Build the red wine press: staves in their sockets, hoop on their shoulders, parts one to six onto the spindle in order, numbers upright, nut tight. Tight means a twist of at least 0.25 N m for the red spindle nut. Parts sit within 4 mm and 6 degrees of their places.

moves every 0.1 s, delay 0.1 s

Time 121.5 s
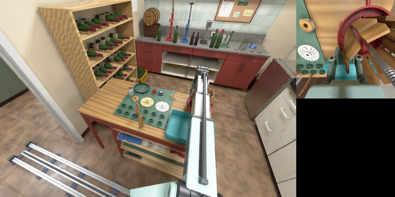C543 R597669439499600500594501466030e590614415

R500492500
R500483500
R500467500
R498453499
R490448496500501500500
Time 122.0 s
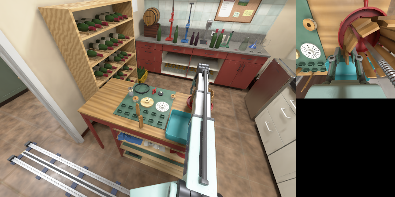C543 R597662439499600500594501466030e590609415

R479454492500503500500
R462471485500506500500
R447488480500509500504
R435502474500511500500
R430508472500512500500
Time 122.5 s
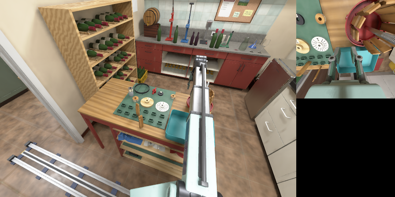C543 R587647435500600501592501461030e580595411

R428511471500512500500
R427511470500512500500
R428512470500512500500
R428511469500512501500
R429511468500512501500
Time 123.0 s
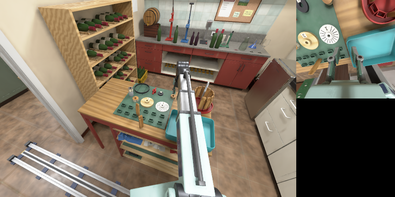C543 R553652421501600501583500444034e554599398

R429511468500512501500
R429511467500512501500
R430511466500512501500
R431511464500512501500
R431511462500512500500
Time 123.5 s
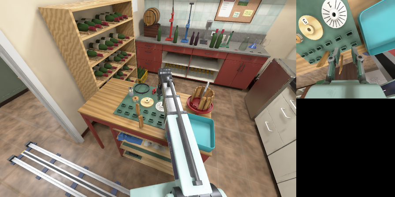C543 R523657407500600501571500430034e528604384

R432511461500511500500
R435511459500511501500
R441511458500511501500
R449510458499510501500
R463507465499508501500
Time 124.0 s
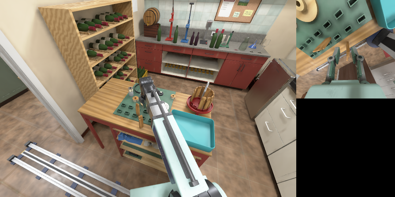C543 R496661390501600501559500419034e505608368

R477505474499505501500
R489503486500503501500
hold
hold
hold
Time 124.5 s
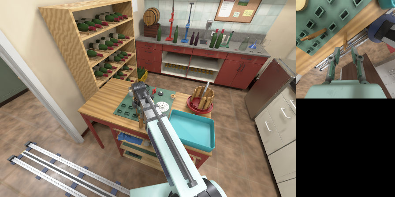C543 R488663381500600501553501415034e497610358

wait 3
R500505500
R500513500
R500526500
R500535500500499500500
R500538500
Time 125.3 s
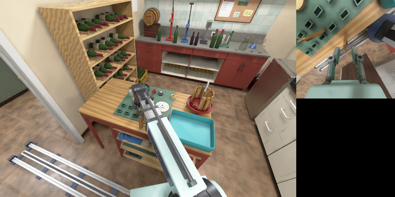C543 R488667382500600500554500416034e497613358

R500535500
R500528500
R500521500
R500514500
R500509500
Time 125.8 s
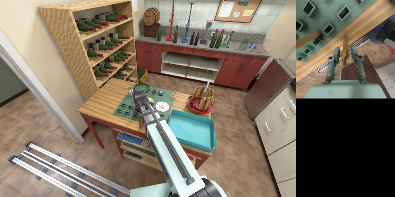C543 R488681382500600500554500416034e497624358

hold
hold
hold
R500500500500500500466
hold
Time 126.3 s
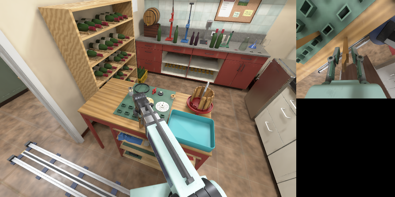C543 R488683382500600500554500416034e497626358

hold
hold
hold
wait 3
R500493500
R500484500
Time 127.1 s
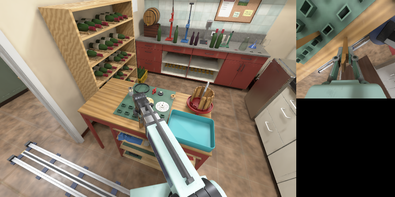C543 R488683382500600500554500416013e497626358

R501467500500501500500
R504453501500502500500
R514443504500505500500
R526441509500509500500
R544452515500516500500
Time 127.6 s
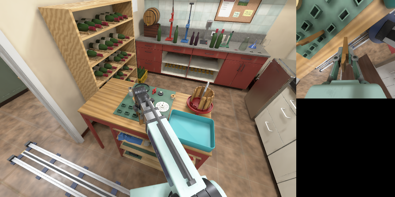C543 R489669382500600501552501415013e499615359

R558466520500521500500
R568482523500525499500
R572492524499526499500
R573497525500527499500
R574499525500527499500
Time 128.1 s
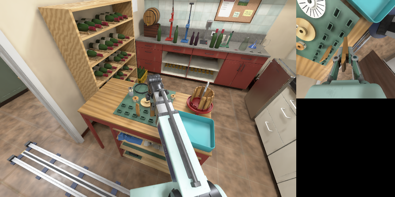C543 R512655390500600500526500403013e517603366

R574500525500527499500
R574500525500527499500
R574500525500527500500
R574499525501527500500
R574499525501527499500
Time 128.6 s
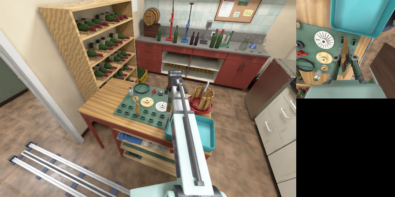C543 R543655401500600500486500401013e543603376

R574500525500527499500
R574500525500527499500
R574500525500527499500
R573499525500527499500
R570500524500526499500
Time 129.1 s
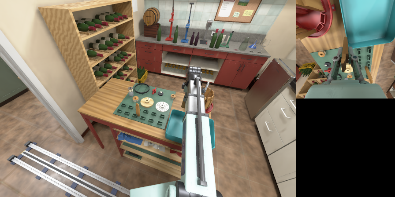C543 R575655412500600500449500414013e569602388

R562504521500523500500
R550510517500518500500
R532515511500512500500
R517517506
R506513502
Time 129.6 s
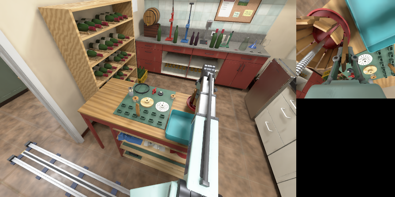C543 R599657420500600500425499434013e591604397

hold
hold
hold
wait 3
R500503500
R500507501
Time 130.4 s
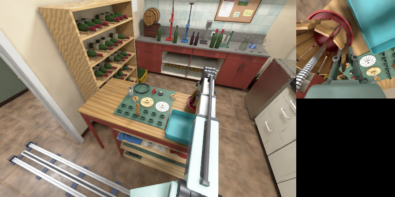C543 R601660421500600500423500436013e592607398

R500512501
R500515501
R500516500
R500514500
R500511500
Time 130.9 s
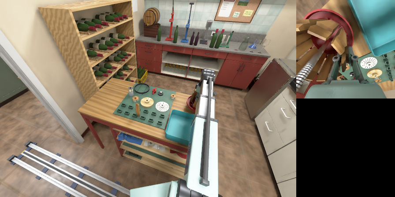C543 R601665421500600500423500436013e592611398

R500507500
R500504500
hold
hold
R500501500500499500517
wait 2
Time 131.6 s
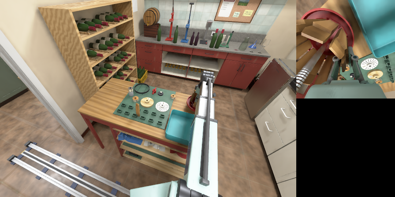C543 R601668421500600500424500436013e592613398

hold
hold
hold
R500496500
R500489500
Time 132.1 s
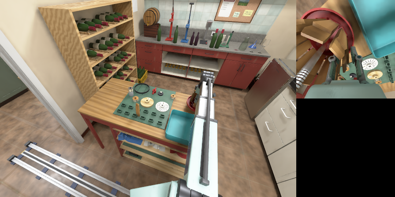C543 R601668421500600500424500435030e592614398

R500474500
R500456500
R493446498
R482447496
R463461492500499500500
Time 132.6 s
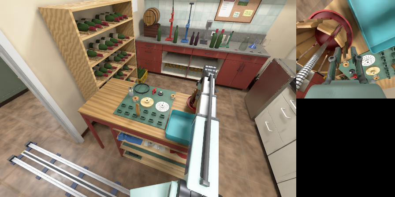C543 R600656421500600500424500435030e592603398

R445478489500497500500
R431492486500496500504
R423500485500496500500
R420504485500496500500
R420504485500496500500
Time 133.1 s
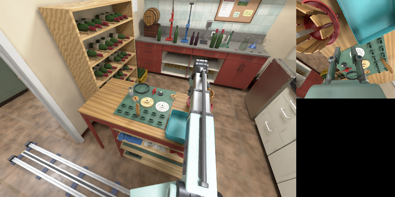C543 R578646416500600500427500432034e572595393

R420504486500496500500
R420504487500496501500
R419504488500496501500
R419504489500496501500
R419504490500496501500
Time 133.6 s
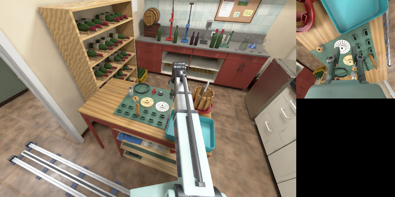C543 R544648410501600500431501428034e543596386

R419504491500496501500
R419505493500496501500
R419505495500496501500
R419505499500496500500
R420506503500496500500
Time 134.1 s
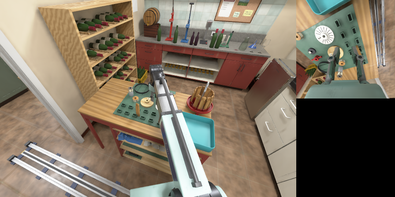C543 R509650406501600500435501424034e514598382

R429514507
R444526510500497501500
R463533510
R480532507
R491523503
